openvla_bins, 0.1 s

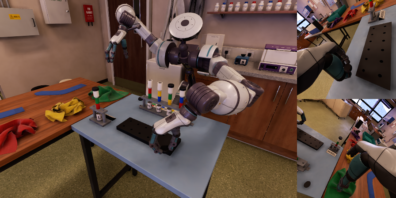R -190 -264 1027, -1 90 44, -59 35 -73, 119, tips 21 -14 152, 30 130 154, 6 130 155. L 64 194 642, -1 90 43, 99 -6 14, 25, tips 22 -32 153, 34 -79 154, 9 -77 154. Camera 1374, 1 -90 -45

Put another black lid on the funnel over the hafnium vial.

128 128 128 128 128 128 255 128 128 128 128 128 128 128 128 128 128 112 138 128 128 128 23 128 128 128 128 128 128 128 128 128
